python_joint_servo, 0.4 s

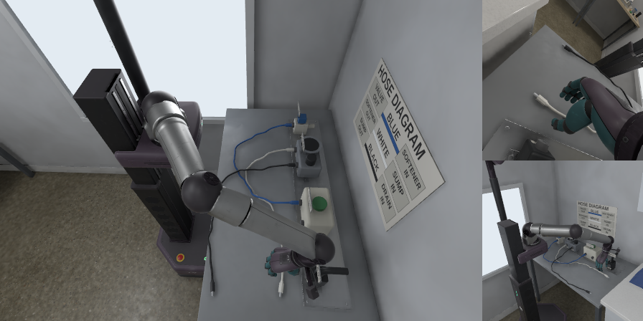R joints 59 88 53 53 111 -88 -9, 469 -389 72, 19 -2 -98, -98 4 -19, 50, tips 15 14 125, 21 79 125, 4 79 125, -12 80 121, -28 82 109. Torso joints 855. Base. Camera 364 -591 975, -6 60 -80, 100 5 -4
arm.servo_j([1.036, 1.543, 0.922, 0.920, 1.930, -1.533, -0.165])
arm.gripper.move(0.050)
arm.move_thumb(0.015, 0.014, 0.125)
arm.move_index(0.021, 0.079, 0.125)
arm.move_middle(0.004, 0.079, 0.125)
arm.move_ring(-0.012, 0.080, 0.121)
arm.move_little(-0.028, 0.082, 0.109)
torso.move(0.855)
base.move(0.000, 0.000, 0.000)

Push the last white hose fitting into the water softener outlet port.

arm.servo_j([1.032, 1.605, 0.924, 0.772, 1.959, -1.540, -0.157])
arm.move_little(-0.028, 0.081, 0.109)
